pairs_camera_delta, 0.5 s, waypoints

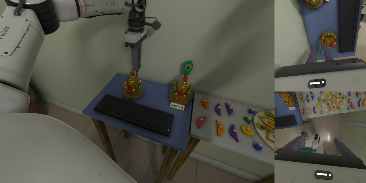R 345 7 102, 0 73 68, 78 42 -46, 128. L -3 -122 606, 0 73 68, -38 63 -68, 25. Base. Head 38 43. Camera 437, 0 -73 -68

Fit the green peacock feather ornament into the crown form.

L: position x=-1 y=-49 z=-47 | base forward=+0 left=+0 turn_left=+0.0
